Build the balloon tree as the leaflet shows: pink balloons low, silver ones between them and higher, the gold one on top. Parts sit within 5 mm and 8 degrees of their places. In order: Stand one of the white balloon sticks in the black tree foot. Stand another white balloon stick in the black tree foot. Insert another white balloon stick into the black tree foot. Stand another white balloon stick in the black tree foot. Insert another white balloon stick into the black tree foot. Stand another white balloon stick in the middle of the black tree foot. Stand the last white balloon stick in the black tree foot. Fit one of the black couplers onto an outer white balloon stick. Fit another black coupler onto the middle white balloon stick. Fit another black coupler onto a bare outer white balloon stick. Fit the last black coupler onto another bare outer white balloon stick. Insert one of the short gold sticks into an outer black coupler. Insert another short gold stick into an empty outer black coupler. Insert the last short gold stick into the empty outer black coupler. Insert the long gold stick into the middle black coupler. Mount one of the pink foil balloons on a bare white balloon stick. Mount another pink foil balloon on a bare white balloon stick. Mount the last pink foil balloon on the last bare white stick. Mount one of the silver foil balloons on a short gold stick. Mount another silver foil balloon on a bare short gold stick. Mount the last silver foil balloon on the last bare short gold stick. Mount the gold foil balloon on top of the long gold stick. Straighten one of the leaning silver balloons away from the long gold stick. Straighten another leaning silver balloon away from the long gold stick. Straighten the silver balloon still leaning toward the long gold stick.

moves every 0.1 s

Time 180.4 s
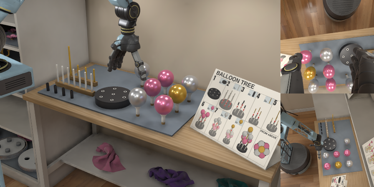C526 R486663646500600500425500566152t500408676i530590678m500590678r470590678e430507594

hold
Ri500503499r500503499
Ri500513494r500513494
Ri500520490r500520490
Ri500528482r500528482
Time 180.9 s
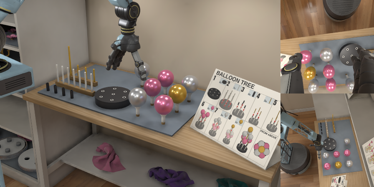C526 R486663646500600500425500566152t500408676i530605672m500590678r470605672e430507594

Ri500522485r500522485
Ri500515489r500515489
Ri500508494r500508494
hold
hold
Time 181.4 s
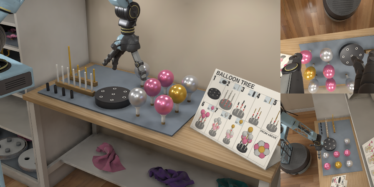C526 R486663646500600500425500566152t500407676i530624657m500590678r470624657e430507594

R500499500500499500500t500504500m500497500
R499499501500498500500t500507500m500493500
R498498503500497500500t500510500m500490500
R495498506500496500500t500511500m500489500
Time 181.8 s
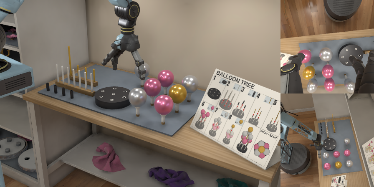C526 R485662647500600500423500564142t500416676i530625657m500581679r470625657e430506594

R492499511501494501500t500510499m500490499
R488500515501492501500t500508499m500490499
R486502519501490501500t500507499m500490499
R483503523500490501500t500506500m500489500
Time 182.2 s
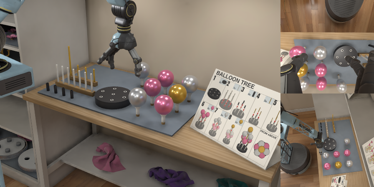C526 R480663653498600501416498554119t500426676i530625657m500568678r470625657e430507595

R482503525500490501500t500507500m500489500
R482504525501490501500t500507500m500488500
R481504524501490501500t500508500m500488500
R481505524501490501500t500509500m500488500
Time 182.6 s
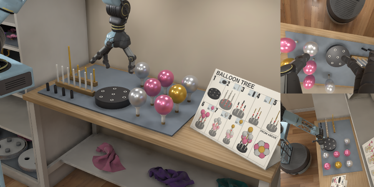C526 R473664662497600501410497542101t500432676i530625657m500556678r470625657e431508599

R481505525501490501500t500509500m500488500
R481506525501491501500t500509500m500488500
R482506525500491501500t500509500m500488500
R482506525500491501500t500509500m500488500
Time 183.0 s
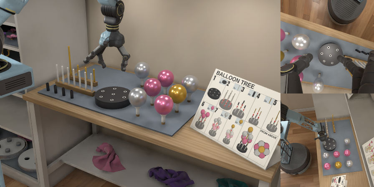C526 R464667673495600501404495528074t500443676i530625657m500541678r470625657e432510605

R481506525501490501500t500509500m500488500
R481506524501491501500t500510500m500490500
R481506525500491501500t500511500m500495500
R481507525500491501500t500512500m500496500
